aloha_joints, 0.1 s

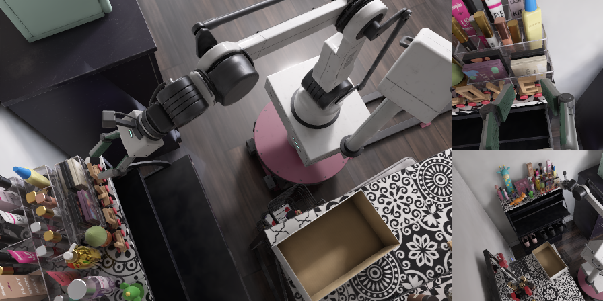R joints -13 6 71 -18 37 22, 755 119 1269, 82 0 -57, 0 -100 0, 41. Torso joints 54. Camera 606 435 2118, -12 -27 -96, -92 40 0
[-0.225, 0.102, 1.231, -0.312, 0.648, 0.385, 0.33, 0.054]

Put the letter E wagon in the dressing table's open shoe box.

[-0.217, 0.134, 1.240, -0.302, 0.644, 0.372, 0.33, 0.054]
